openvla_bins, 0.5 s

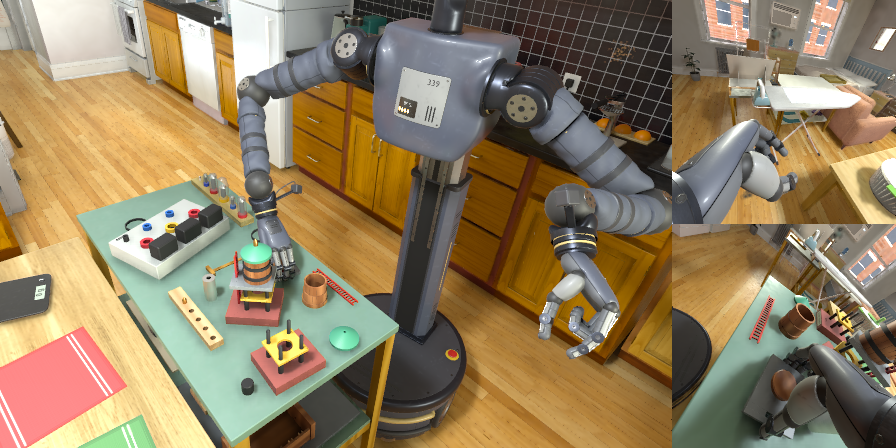R -148 108 1215, -6 82 57, 49 52 -70, 91, tips 15 -8 124, 21 98 125, 4 98 125, -13 98 122, -27 92 108. L 326 170 651, -59 80 -2, -65 -46 60, 15, tips 15 -26 124, 15 -68 125, 6 -44 74, -10 -40 66, -22 -40 60. Base. Camera 1547, 6 -82 -57

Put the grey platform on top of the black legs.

130 118 120 129 129 129 203 128 128 128 128 128 128 128 128 128 128 129 128 128 128 128 128 128 128 128 128 128 39 128 128 128 128 128 128 128 128 128 128 128 128 128 128 128 128 128 128
